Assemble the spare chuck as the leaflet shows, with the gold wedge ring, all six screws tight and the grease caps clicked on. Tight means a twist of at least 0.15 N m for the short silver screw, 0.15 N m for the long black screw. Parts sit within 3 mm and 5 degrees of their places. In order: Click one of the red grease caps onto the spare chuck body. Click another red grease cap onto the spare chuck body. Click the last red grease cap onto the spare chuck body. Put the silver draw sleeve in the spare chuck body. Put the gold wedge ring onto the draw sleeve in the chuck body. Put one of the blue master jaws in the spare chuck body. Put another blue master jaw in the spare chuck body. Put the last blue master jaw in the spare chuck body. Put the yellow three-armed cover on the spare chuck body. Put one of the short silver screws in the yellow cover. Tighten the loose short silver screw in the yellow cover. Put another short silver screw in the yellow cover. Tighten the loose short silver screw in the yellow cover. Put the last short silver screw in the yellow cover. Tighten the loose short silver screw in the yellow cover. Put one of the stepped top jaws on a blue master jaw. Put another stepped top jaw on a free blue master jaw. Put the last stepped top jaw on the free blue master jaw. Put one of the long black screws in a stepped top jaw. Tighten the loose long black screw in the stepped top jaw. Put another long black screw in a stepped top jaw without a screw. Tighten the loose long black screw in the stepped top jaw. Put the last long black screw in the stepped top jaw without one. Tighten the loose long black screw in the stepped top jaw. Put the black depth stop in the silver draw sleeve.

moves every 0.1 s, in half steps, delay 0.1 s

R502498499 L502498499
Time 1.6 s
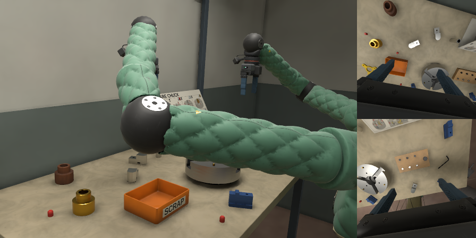C512 R581539581500600500559500581110e676539642 L471536507500600500559500581110e490535395

R502494499 L502494499
R502484499e493492499 L503484498e498490513
R503470498e493478499 L503470498e497476511
R503458498e494466501 L503458498e497464511
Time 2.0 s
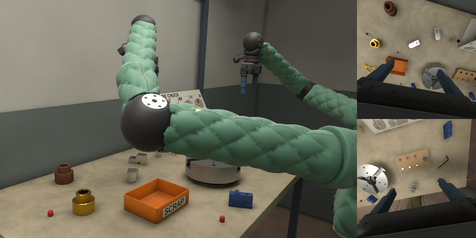C512 R581537581500600500559500581110e676538642 L471534507500600500559500581110e490533395

R503450498e493460499 L503448498e498458513
R502442499e490458499 L502440499e500454516
R502448499e490464499 L502448499e498460517
R502458499e491468500 L502458499e496468514
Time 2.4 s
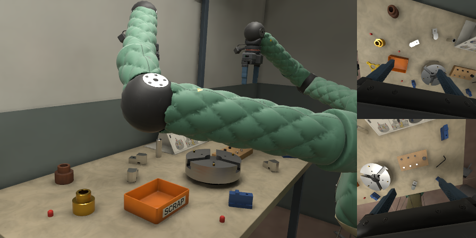C512 R581526581500600500559500581110e676528642 L471523507500600500559500581110e490523395

R502456499e491464500 L502456499e498464513
R502454499e493462499 L502454499e498460513
R502456496e493466499 L503456498e498462513
R502458496e493468499 L503458498e498466513
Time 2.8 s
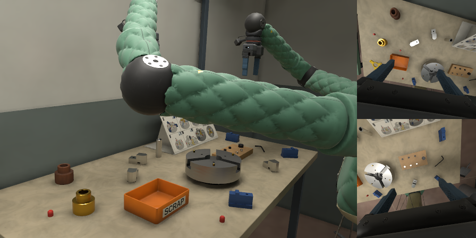C512 R581519581500600500559500581110e676519642 L471515507500600500559500581110e490515395

R503462498e491472500 L503462498e498470513
R502460499e493470499 L502460499e498466513
R502462499e493470499 L502462499e498468513
R503464498e493472499 L503464498e498472513
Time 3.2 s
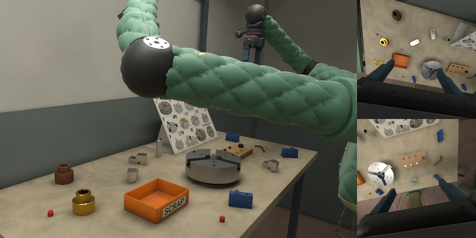C512 R581509581500600500559500581110e676511642 L471506507500600500559500581110e490506395

R503466498e491474500 L503464498e496472514
R502466499e494472501 L502466499e497468511
R502472499e496474500 L502472499e497472511
L503486498e497490511
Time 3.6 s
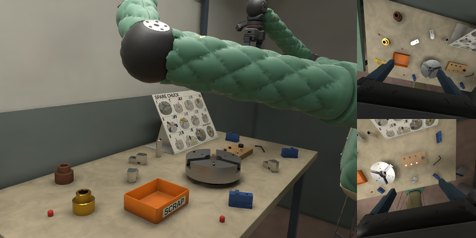C512 R581502581500600500559500581110e676503642 L471499507500600500559500581110e490499395

hold
R502496499
hold
hold
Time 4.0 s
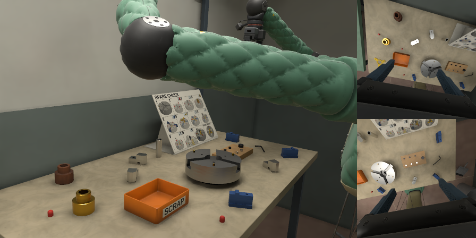C512 R581502581500600500559500581110e677501642 L471499507500600500559500581110e490497394

hold
B493500500
B479500500
B464500500
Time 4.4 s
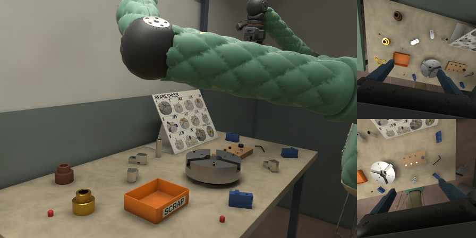C512 R582502580501600500559500581110e678501641 L472499507500600500559500581110e491497394

B454500500
B449500499
B452500499
B461500500
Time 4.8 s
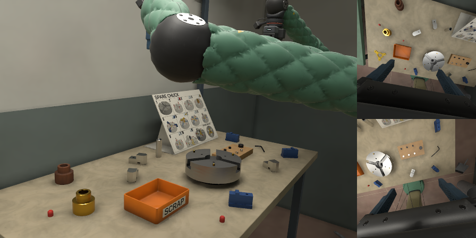C512 R601500567500600500559500581110e693500631 L491497493499600500559500581110e506497382

L486510512 B477500500
hold
hold
hold
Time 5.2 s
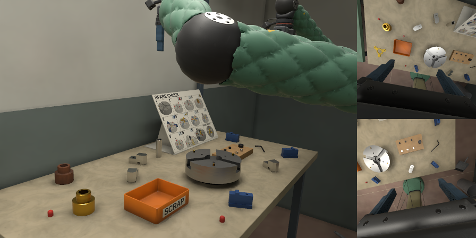C512 R605502564500600500559500581110e701502624 L495499490500600500559500581110e514497378

hold
hold
hold
hold
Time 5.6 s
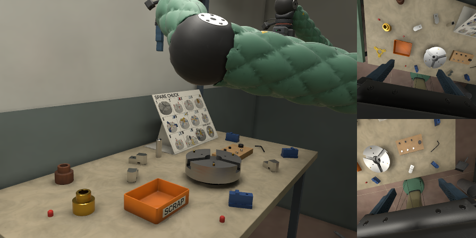C512 R606501563500600500559500581110e702501624 L496498490500600500559500581110e515497377

hold
hold
hold
L510508490e501494495
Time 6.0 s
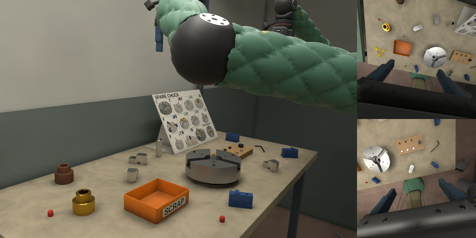C512 R605502564500600500559500581110e701501624 L495499490500600500559500581110e515497377

L520522479501500502490e506486474
L529546465e510480453
L536572459500500500481e515480437
L538588453e512508436
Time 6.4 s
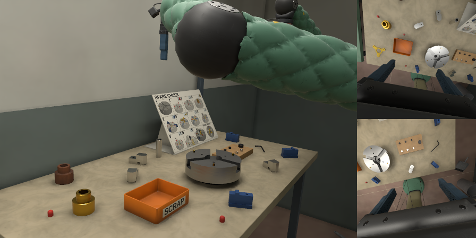C512 R606501563500600500559500581110e701501624 L500507485499600500559501581095e516494369

R500500500 L540594449501498497492e508534445
L544598447
L545596449500500500491
L545594449
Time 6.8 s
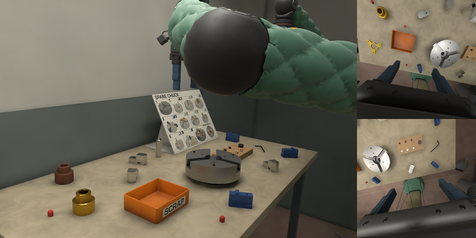C512 R606502563500600500559500581110e701501624 L508528475500600500558500581074e519498353

L546596448500500500492
L546598448e515542450
L545596449499498498492e516536452
L545598449e518536451
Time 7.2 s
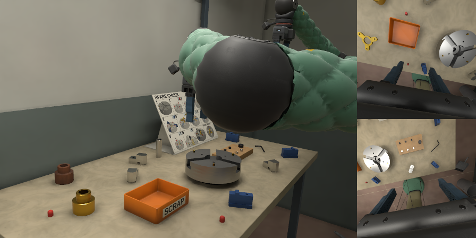C512 R606502563500600500559500581110e701501624 L518550464499600500558500581058e523508340

L543598450500500500491e519536457
Re491510500 L543598450500500500500e521538456
L543596450500500500492e520534459
L544596452
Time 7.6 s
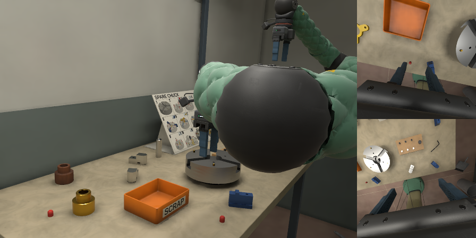C512 R606501563500600500559500581110e701502624 L527572453500600500557500582041e529515328

L542598453500498500494
L538592458
L534584462
L525562474
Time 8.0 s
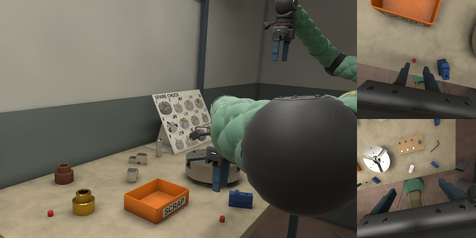C512 R606501563500600500559500581110e701501624 L535593443500600500557500582035e534522318

L514538488
L507518496
L504504500500500500503
L503496501
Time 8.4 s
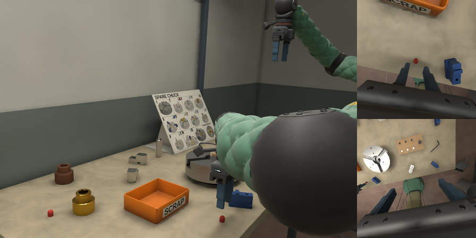C512 R606502563500600500559500581110e701502624 L537601440500600500557500582035e536525316

hold
L502496499500500500496
hold
hold
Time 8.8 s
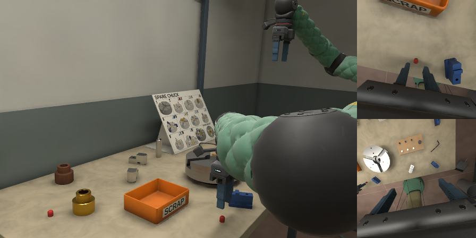C512 R606502563500600500559500581110e701502624 L537601440500600500557500582034e536525316

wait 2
L503496501
L505494501
hold
L504494500
hold
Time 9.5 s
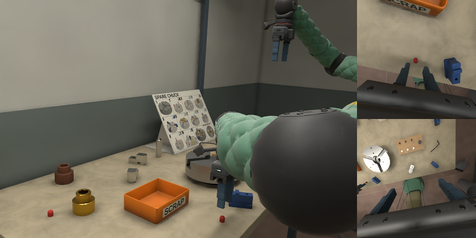C512 R606502563500600500559500581110e701502624 L538601440500600500557500582034e536525316

hold
L500514500e492502514
L499530498e491504517
L499544498
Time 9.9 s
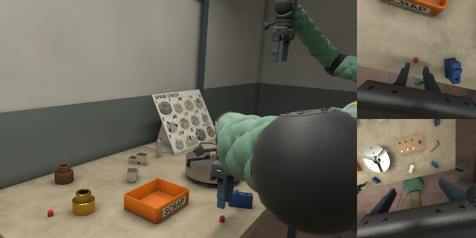C512 R606502563500600500559500581110e701501624 L538602440500600500557500582034e536525316

L499552498
L500540500
L503522501
hold
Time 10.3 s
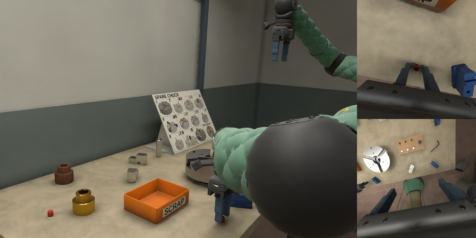C512 R606502563500600500559500581110e701501624 L537612440500600500557500582034e535527317

hold
L503496501500500500466
hold
hold
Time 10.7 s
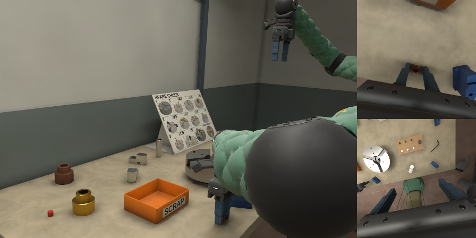C512 R606502563500600500559500581110e701501624 L537613440500600500557500582028e535528317

hold
hold
L503486498
L503472498
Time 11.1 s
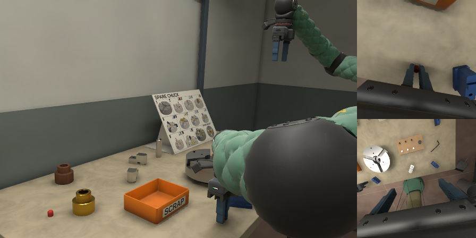C512 R606502563500600500559500581110e701501624 L537613440500600500557500582014e535528317

L503456501
L503444501
L503450501
L503466501
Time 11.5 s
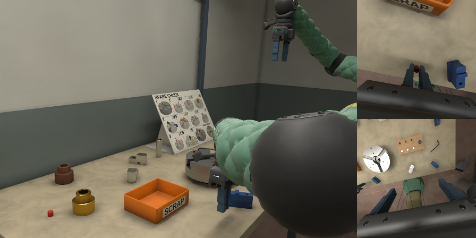C512 R606502563500600500559500581110e701501624 L537604440500600500557500582014e536526316

hold
L503492501
L502496499
hold
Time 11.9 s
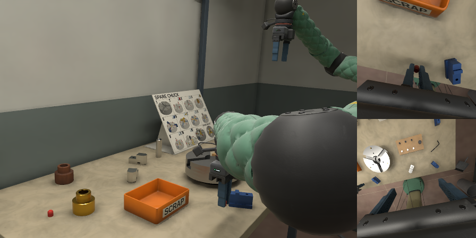C512 R606502563500600500559500581110e701501624 L537601440500600500557500582014e536525316

hold
hold
L503492517
L503484537e469496547
L504474567
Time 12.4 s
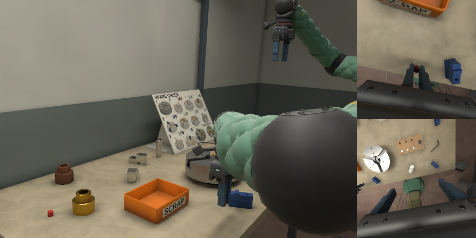C512 R606501563500600500559500581110e701501624 L537600441500600500557500582014e536525317

L502464593500502500500
L502460612
L503460618e442492625
L504460620
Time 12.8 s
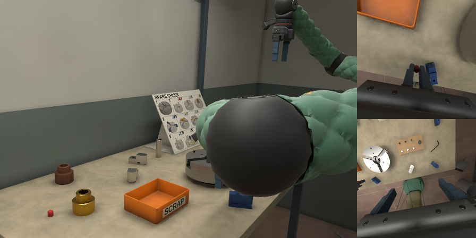C512 R606502563500600500559500581110e701502624 L536594459500600500557500582014e525524335

L503462618501502502500
L504470613
L503478606e473498619
L502496577e483500588
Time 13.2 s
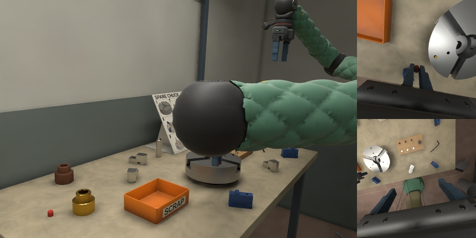C512 R606502563500600500559500581110e701502624 L536587485500600499558500581014e516522361

L501508543
L501508513
L501500502
hold
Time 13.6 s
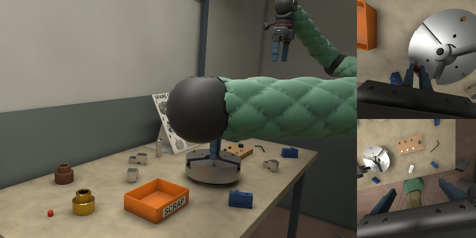C512 R606502564500600500559500581110e701501624 L536587497500600500558500581014e513522373

hold
hold
hold
L501498497
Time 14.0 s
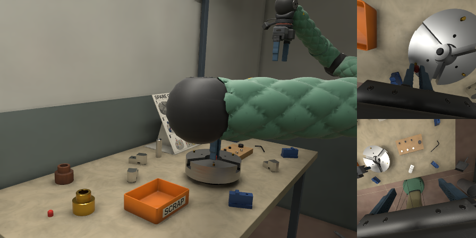C512 R606502564500600500559500581110e701501624 L536588497500600500558500581014e513522373

L500498496
hold
hold
hold
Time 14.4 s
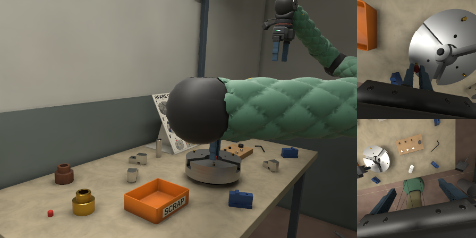C512 R606502564500600500559500581110e701501624 L536588497500600500558500581014e513522373

L502506499
L501514497
L501516497
L501514497
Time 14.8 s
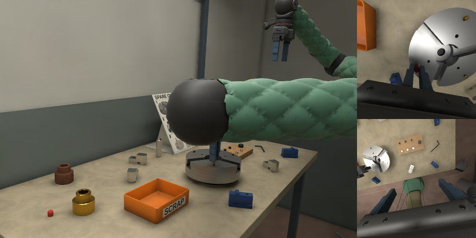C512 R606502564500600500559500581110e701501624 L536590496500600500558500581014e513523373

L503514498
L503514498
L502514499
L502514499
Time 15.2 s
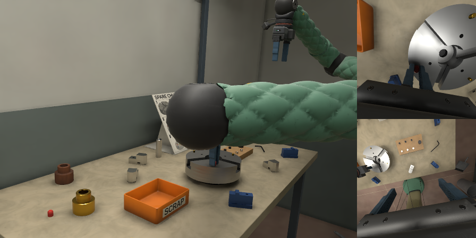C512 R606502564500600500559500581110e701501624 L536593496500600500558500581014e514525373

hold
hold
hold
L502508496
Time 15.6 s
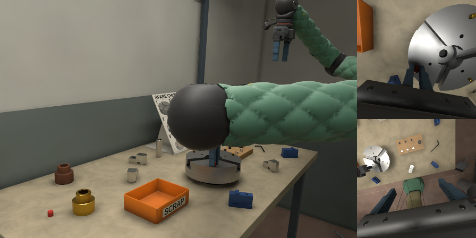C512 R606502563500600500559500581110e701501624 L536593496500600500558500581014e514525373

L503502498
L503498498
L503496498
hold
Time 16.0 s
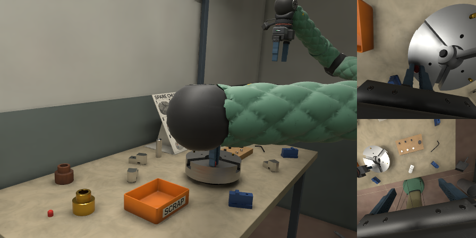C512 R606502564500600500559500581110e701502624 L536593496500600500558500581014e514525373

hold
hold
L502494499500500500514
L502494499500500500512
hold
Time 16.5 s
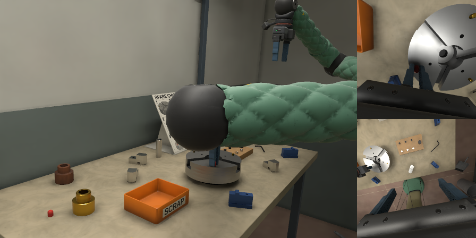C512 R606502564500600500559500581110e701501624 L536593496500600500558500581014e514525373

hold
hold
hold
L502484499
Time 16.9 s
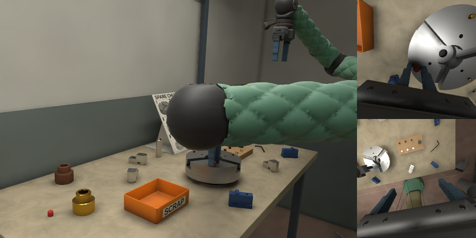C512 R606502564500600500559500581110e701501624 L536593497500600500558500581026e514525373

L501470497
L489462493
L471462486500500500505e500480488
L441470476
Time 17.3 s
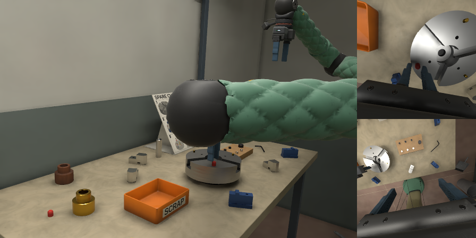C512 R606502564500600500559500581110e701501624 L534587496500600500558500581026e514523372

L414484466500502500500
L397494460
L390502457e507504468
L393506457e506502471
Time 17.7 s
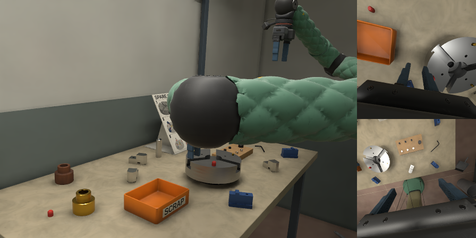C512 R606502564500600500559500581110e701502624 L515584488500600500559500581031e515521363

L394508459500502500500e504504484
L395512461500502500504e503512489
L395516461e501508495
L397526460
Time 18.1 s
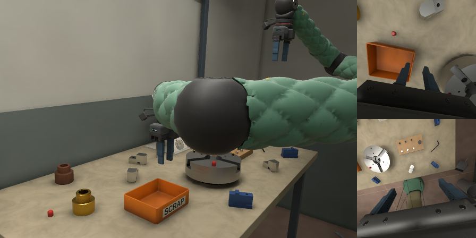C512 R606502563500600500559500581110e701501624 L491587479501600500560499580035e517521356

L400530462
L417546467
L432556474501502502500
L462552485501502502503
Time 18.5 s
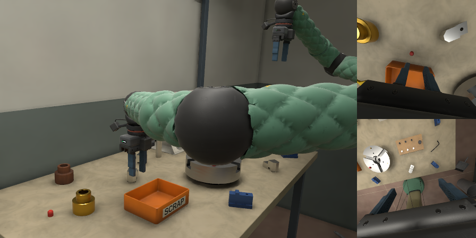C512 R606502563500600500559500581110e701501624 L471596472501600500560499580035e518524354

L485536495
L499516498
L503502501e495500519
L504496502498500501503
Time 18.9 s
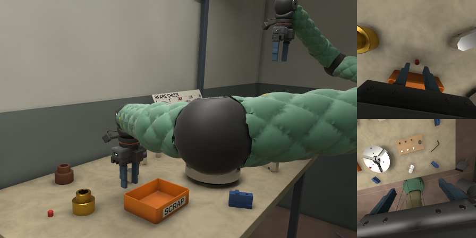C512 R606502563500600500559500581110e701501624 L467603470501600501560499580035e518528355

L504496502498500501496
hold
hold
hold
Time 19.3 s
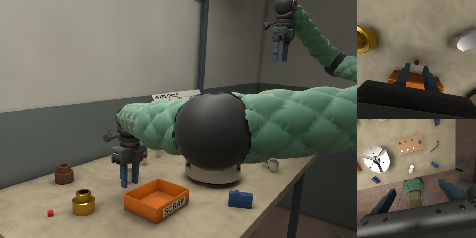C512 R606502563500600500559500581110e701501624 L467603470500600500560500580034e517526355

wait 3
L504494500
L505494501
hold
L503496501
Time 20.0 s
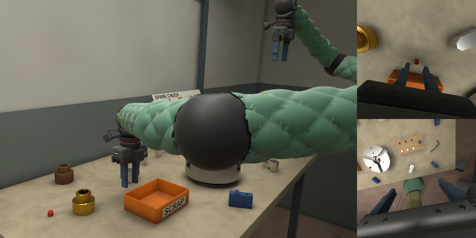C512 R606502563500600500559500581110e701501624 L467603470500600500560500580034e517526355

hold
L502498499
L502508499
L500522500
L500536500
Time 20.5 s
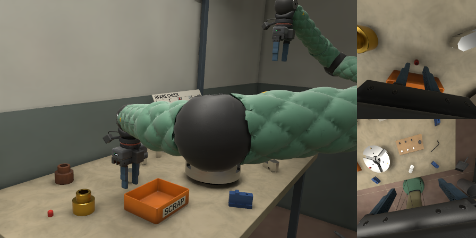C512 R606502563500600500559500581110e701501624 L467605470500600500560500580034e517527355

L502540499
L502530499
L502516499
hold
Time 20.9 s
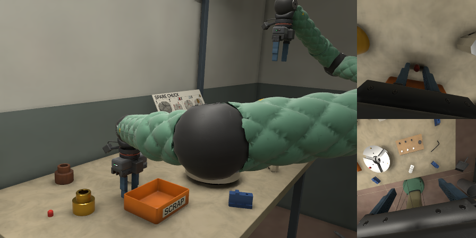C512 R606502563500600500559500581110e701501624 L467613470500600500560500580034e517530357

hold
L503496501500498500466
hold
hold
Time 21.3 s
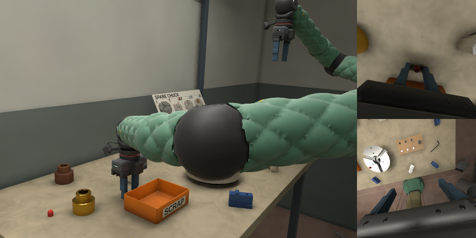C512 R606502563500600500559500581110e701501624 L467613470500600500560500580034e517531357

hold
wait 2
L502494499
L502484499
L503472501
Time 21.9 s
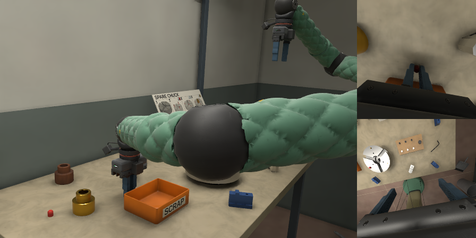C512 R606502563500600500559500581110e701501624 L467613470500600500560500580014e517531357

L503454501
L503442501e496478509
L503450501
L504466500
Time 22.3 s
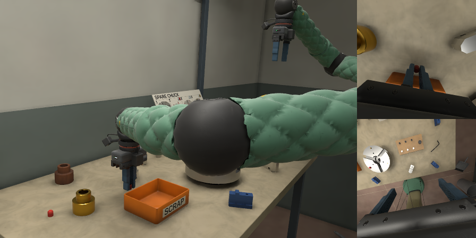C512 R606502563500600500559500581110e701501624 L466605470500600500560500580014e517527355

L503482501
hold
L503496501
hold
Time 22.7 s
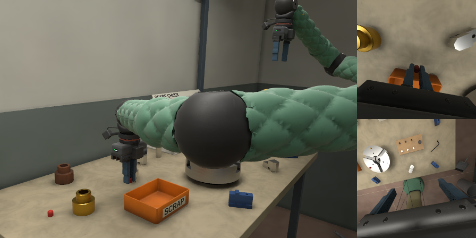C512 R606502563500600500559500581110e701501624 L467601470500600500560500580014e517526355

L505494501
L513492511
L526488525500502500500
L546480548
